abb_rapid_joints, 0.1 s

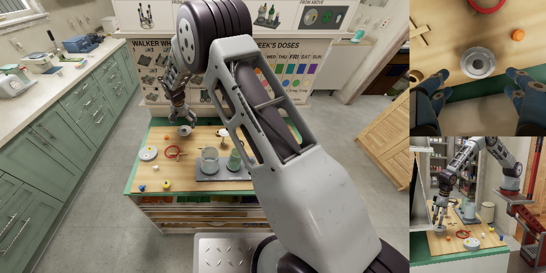R joints -29 55 79 -13 39 -37, 831 307 101, 19 -5 -98, 26 97 0, 99, tips 18 -57 147, 18 57 147, -18 57 147, -18 -57 147. Torso joints 546. Base. Head 0 47. Camera 206 190 657, 68 0 -73, 0 -100 0
MoveAbsJ [-28.7,54.7,79.1,-12.8,38.6,-37.0], vmax, fine, tool0;
g_MoveTo 98.7;
Set_thumb [18.2,-57.5,147.0];
Set_index [18.4,57.3,147.1];
Set_middle [-18.4,57.4,146.9];
Set_ring [-18.4,-57.1,146.7];
Set_torso [545.8];
Set_base [0.0,0.0,0.0];
Set_head [0.1,47.1];

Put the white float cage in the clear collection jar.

MoveAbsJ [-28.7,54.7,79.3,-13.0,38.1,-36.8], vmax, fine, tool0;
g_MoveTo 99.1;
Set_thumb [18.2,-57.6,146.9];
Set_index [18.4,57.1,147.0];
Set_middle [-18.4,56.9,146.7];
Set_ring [-18.4,-57.4,146.7];
